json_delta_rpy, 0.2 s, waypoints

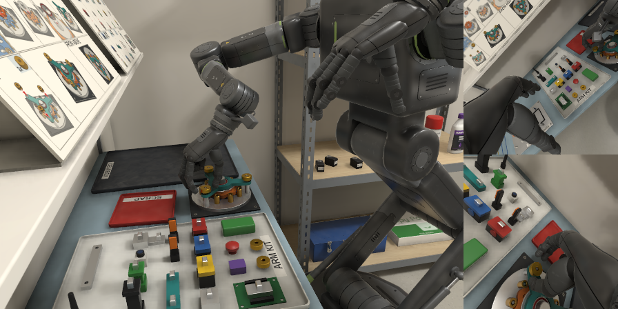R 435 -80 803, 0 0 -100, 100 -2 0, 37, tips 15 21 124, 24 73 125, 7 73 125, -10 40 66, -21 39 59. L 303 263 1053, -1 0 -100, -91 41 1, 96, tips 15 12 123, 21 -106 124, 4 -106 125, -13 -107 122, -28 -104 102. Base. Camera 648 648 1185, -34 -86 -38, -92 38 -4

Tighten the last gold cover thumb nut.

{"right": {"position": {"x": -0.2, "y": -0.3, "z": -7.7}, "rotation": {"roll": 0.6, "pitch": -0.3, "yaw": 0.0}, "thumb": {"thumb_x": 0.2, "thumb_y": 0.3, "thumb_z": 0.0}, "index": {"index_x": 0.0, "index_y": 0.1, "index_z": 0.0}, "middle": {"middle_x": 0.0, "middle_y": 0.1, "middle_z": 0.0}, "ring": {"ring_x": -0.1, "ring_y": -0.1, "ring_z": 0.0}, "little": {"little_x": -0.4, "little_y": 0.0, "little_z": -0.6}}, "left": {"position": {"x": -0.1, "y": -0.2, "z": 0.0}, "rotation": {"roll": 0.0, "pitch": -0.1, "yaw": 0.0}}, "base": {"forward": -0.1, "left": 0.0, "turn_left": 0.0}}
